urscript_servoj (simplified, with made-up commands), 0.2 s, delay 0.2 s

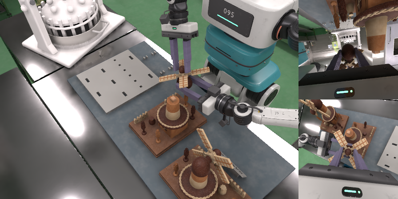R joints 131 30 -108 120 -68 54 77, 383 7 275, 22 37 -90, 19 -92 -33, 43. L joints 61 64 -85 120 -15 27 -101, 380 21 208, 9 -99 -13, 100 9 -1, 51. Torso joints 360. Base. Camera 910 545 997, -36 -53 -77, -78 62 -6
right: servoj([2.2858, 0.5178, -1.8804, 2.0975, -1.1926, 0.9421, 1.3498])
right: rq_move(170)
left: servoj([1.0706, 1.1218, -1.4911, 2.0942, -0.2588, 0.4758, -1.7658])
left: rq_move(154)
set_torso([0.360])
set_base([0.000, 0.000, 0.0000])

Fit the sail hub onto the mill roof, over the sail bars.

right: servoj([2.3004, 0.5377, -1.8636, 2.0991, -1.1671, 0.9662, 1.3353])
left: servoj([1.1759, 1.1214, -1.5508, 2.0992, -0.3225, 0.4677, -1.6569])
left: rq_move(173)
set_base([0.000, 0.000, -0.0001])
